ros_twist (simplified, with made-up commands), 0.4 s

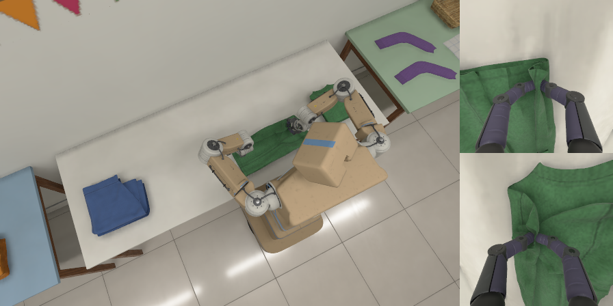R 383 -154 37, 37 0 -93, -93 1 -37, 0, tips 0 -11 144, 0 6 143. L 394 179 29, 32 0 -95, 95 -1 32, 0, tips 0 10 144, 0 -7 143. Base. Camera -81 423 1512, 30 -12 -94, -43 -90 -2

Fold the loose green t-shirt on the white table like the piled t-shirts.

right_twist: {linear: {x: -0.003, y: -0.001, z: 0.001}, angular: {x: 0.00, y: 0.14, z: 0.01}}
right_gripper: {position: 0.049}
right_thumb: {thumb_x: 0.000, thumb_y: -0.074, thumb_z: 0.017}
right_index: {index_x: 0.000, index_y: 0.092, index_z: 0.026}
left_twist: {linear: {x: -0.004, y: 0.000, z: 0.004}, angular: {x: 0.00, y: 0.14, z: 0.00}}
left_gripper: {position: 0.048}
left_thumb: {thumb_x: 0.000, thumb_y: 0.073, thumb_z: 0.016}
left_index: {index_x: 0.000, index_y: -0.091, index_z: 0.025}
cmd_vel: {linear: {x: 0.000, y: 0.000}, angular: {z: 0.000}}
